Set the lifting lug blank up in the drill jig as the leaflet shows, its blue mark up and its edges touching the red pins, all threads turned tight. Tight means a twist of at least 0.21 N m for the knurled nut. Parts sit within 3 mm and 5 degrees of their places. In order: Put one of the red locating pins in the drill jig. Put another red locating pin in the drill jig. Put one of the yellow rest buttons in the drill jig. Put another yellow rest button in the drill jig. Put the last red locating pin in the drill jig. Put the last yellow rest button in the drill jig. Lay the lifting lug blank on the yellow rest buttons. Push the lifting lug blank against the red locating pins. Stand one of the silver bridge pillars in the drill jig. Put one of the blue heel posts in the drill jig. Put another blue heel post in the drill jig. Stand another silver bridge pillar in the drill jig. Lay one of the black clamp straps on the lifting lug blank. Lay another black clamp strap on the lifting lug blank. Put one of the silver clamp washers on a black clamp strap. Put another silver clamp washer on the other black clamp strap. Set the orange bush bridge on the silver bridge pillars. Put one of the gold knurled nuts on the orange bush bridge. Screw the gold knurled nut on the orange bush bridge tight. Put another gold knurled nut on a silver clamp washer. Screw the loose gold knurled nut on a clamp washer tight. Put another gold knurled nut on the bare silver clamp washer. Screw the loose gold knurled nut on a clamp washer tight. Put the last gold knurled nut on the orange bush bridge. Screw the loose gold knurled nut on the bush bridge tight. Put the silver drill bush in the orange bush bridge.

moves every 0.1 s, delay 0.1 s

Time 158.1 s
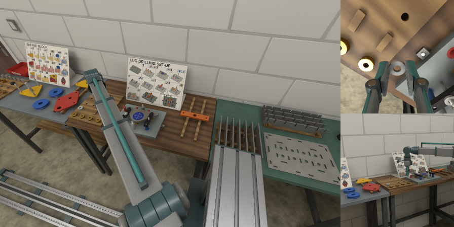C546 R399672428500600500590500544024e411616407

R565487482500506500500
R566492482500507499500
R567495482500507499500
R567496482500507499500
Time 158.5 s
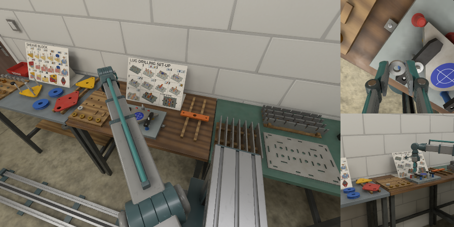C546 R421666422500600500593500537024e431612399

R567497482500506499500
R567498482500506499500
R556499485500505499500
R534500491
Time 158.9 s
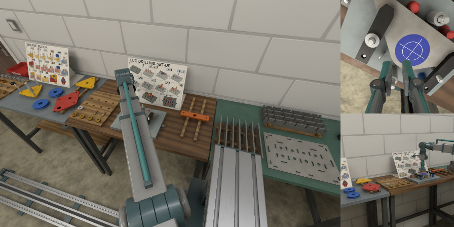C546 R444665416500600501596500529015e451611392

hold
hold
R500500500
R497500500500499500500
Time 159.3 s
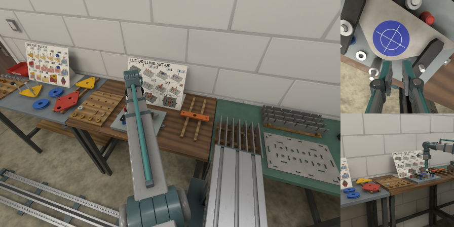C546 R453665413501600500596499527015e459611389

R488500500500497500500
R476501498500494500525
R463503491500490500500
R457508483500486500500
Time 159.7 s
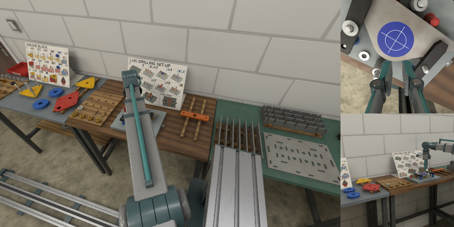C546 R449665413501600500595499530016e456611389

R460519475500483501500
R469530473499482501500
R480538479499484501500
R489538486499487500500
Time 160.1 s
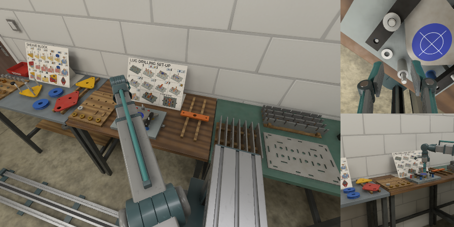C546 R436670406500600500588499547040e445616383

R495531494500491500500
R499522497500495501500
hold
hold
